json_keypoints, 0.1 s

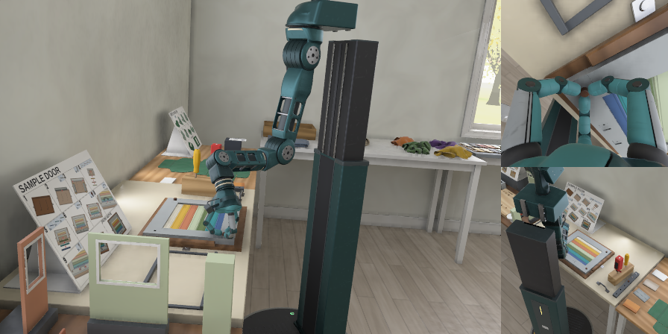R 378 185 828, 0 0 -100, 17 -99 0, 14, tips 0 -16 133, 13 8 133, -13 7 133. Base. Camera 731 1417 1379, -32 -92 -24, -95 31 7
{"arm": {"points": [378.0, 185.3, 948.4, 374.7, 202.1, 828.4, 380.4, 168.8, 828.3], "thumb": [0.0, -15.5, 132.6], "index": [13.2, 7.6, 132.8], "middle": [-12.8, 7.4, 132.9]}, "base": [0.0, 0.0, 0.000]}

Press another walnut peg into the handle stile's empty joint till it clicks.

{"arm": {"points": [378.0, 185.3, 951.3, 374.8, 201.7, 831.3, 380.4, 169.3, 831.3], "thumb": [0.0, -14.5, 132.8], "index": [12.9, 7.3, 132.8], "middle": [-12.4, 7.6, 132.8]}}
